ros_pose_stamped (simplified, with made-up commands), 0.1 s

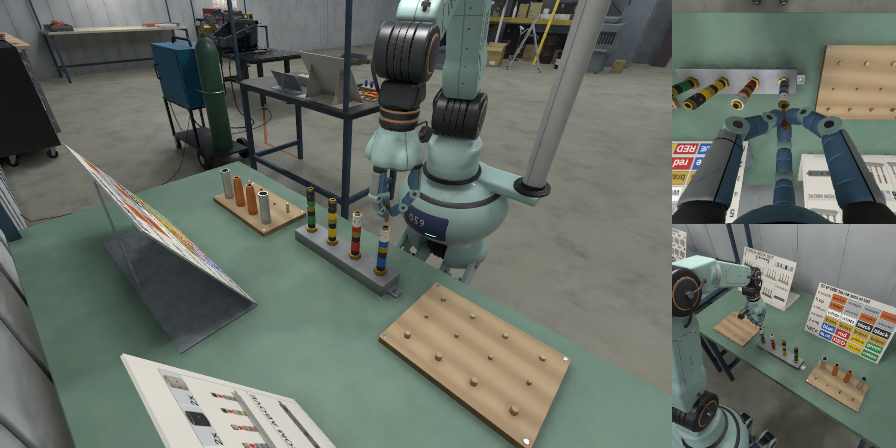R 402 107 184, 0 0 -100, 49 87 0, 3, tips 0 -9 146, 9 5 146, -8 5 146. Base. Camera 833 404 496, -59 -58 -56, -71 70 2
pose: {position: {x: 0.4015, y: 0.1071, z: 0.1838}, orientation: {x: 0.253, y: 0.967, z: 0.001, w: 0.001}}
gripper: {position: 0.0029}
thumb: {thumb_x: 0.0000, thumb_y: -0.0088, thumb_z: 0.1462}
index: {index_x: 0.0090, index_y: 0.0045, index_z: 0.1463}
middle: {middle_x: -0.0080, middle_y: 0.0050, middle_z: 0.1465}
base: {forward: 0.0000, left: 0.0000, turn_left: 0.000}

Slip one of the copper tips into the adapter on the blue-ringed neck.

pose: {position: {x: 0.4015, y: 0.1071, z: 0.1818}, orientation: {x: 0.253, y: 0.968, z: 0.001, w: 0.001}}
gripper: {position: 0.0000}
thumb: {thumb_x: 0.0000, thumb_y: -0.0012, thumb_z: 0.1421}
index: {index_x: -0.0016, index_y: -0.0017, index_z: 0.1399}
middle: {middle_x: 0.0026, middle_y: -0.0012, middle_z: 0.1404}
base: {forward: -0.0001, left: -0.0002, turn_left: 0.000}
